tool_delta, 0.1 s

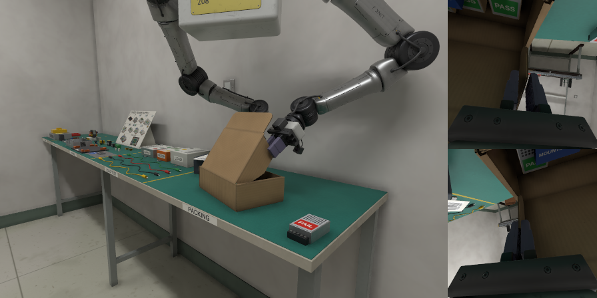R 24 127 938, -67 65 -36, 43 -5 -90, 2. L 141 125 739, -66 65 -37, 49 0 -87, 15. Base. Camera 292, 0 16 99, 100 0 0

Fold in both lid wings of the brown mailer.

R501499500500502500498 L499505478507499509507
